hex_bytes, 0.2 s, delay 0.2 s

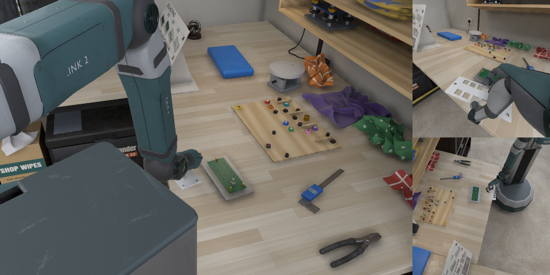R -68 673 767, -33 82 48, 83 1 55, 32, tips 18 14 111, 15 79 110, 7 44 63. Base. Camera 761, 1 59 81, 100 -2 0

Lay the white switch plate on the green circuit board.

7D4A4B7D77AD80188AD20800800800800800800800800800800800800
